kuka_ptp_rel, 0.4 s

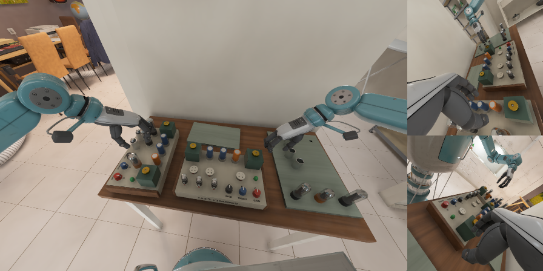R joints 96 73 -99 100 124 -63 -73, 430 -316 147, 3 2 -100, 6 100 2, 43, tips 15 18 124, 21 76 125, 4 76 125. L joints 70 53 -53 113 88 -73 -11, 460 175 214, 1 0 -100, -43 90 0, 45, tips 15 -17 124, 21 -77 125, 4 -77 125. Torso joints 316. Base. Head -6 47. Camera 145 -8 551, 68 -7 -73, -11 -99 0

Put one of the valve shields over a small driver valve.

R: PTP_REL {A1 -3.95, A2 3.19, A3 -0.18, A4 -5.77, A5 -0.54, A6 6.78, A7 3.85}
R: GRIP(43.2)
L: GRIP(44.7)
